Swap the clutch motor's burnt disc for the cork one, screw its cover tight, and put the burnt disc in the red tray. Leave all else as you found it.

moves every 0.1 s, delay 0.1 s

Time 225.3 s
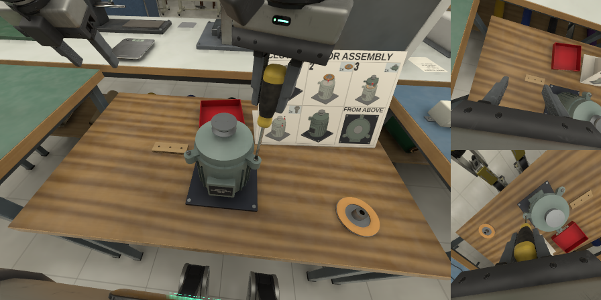C551 R517544309500600500408500540029e586501290 L432546349503591541600500492070e381519279 E506551

R500503501500442500500e499512505
R500502500500446500500e500500500
R500498500500466500500
R500493500500491500500e500492497
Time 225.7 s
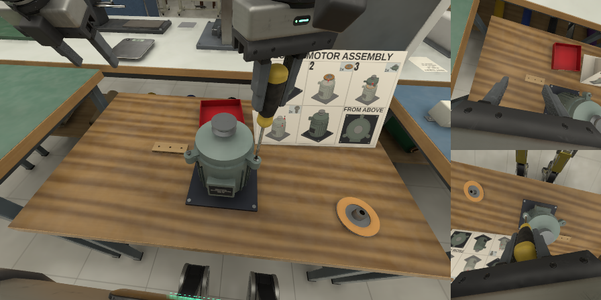C551 R517544309500600500408500461029e585504291 L432546349503591541600500492070e381519279 E506551

R500493500500522500500e500488495
R500497500500546500500e500486494
R500499500500556500500
R500499500500558500500
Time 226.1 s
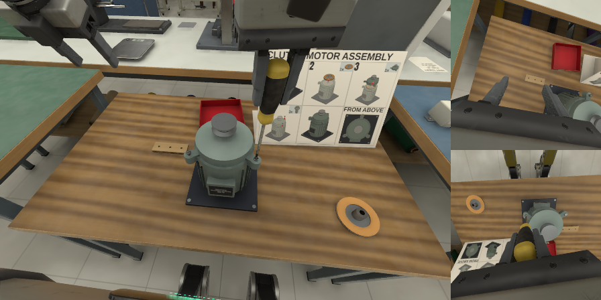C551 R517542309500600500400500503029e585500290 L432546349503591541600500492070e381519279 E506551

R500500500500558500500e500485492
R500500500500558500500
R500499500500559500500
R500499500500559500500
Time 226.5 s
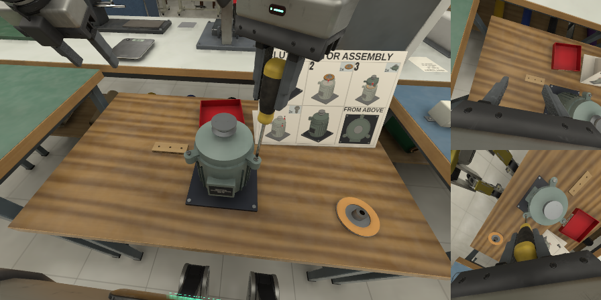C551 R517542309500600500447500585029e585493286 L432546349503591541600500492070e381519279 E506551

R500500500501559500500
R500500499501558500500
R500500499500558500500
R500500500500559500500
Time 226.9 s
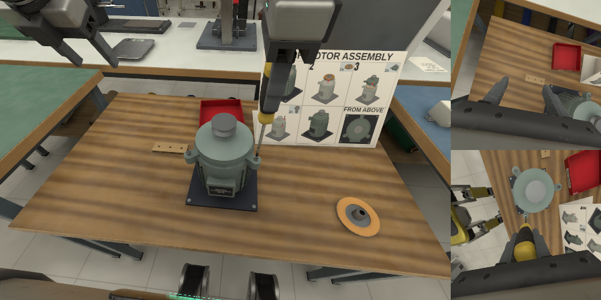C551 R517542309500600500520500598029e585489283 L432546349503591541600500492070e381519279 E506551

R500499501500559500500
R500499500500559500500e494482488
R500500499500559500500
R500500499500558500500
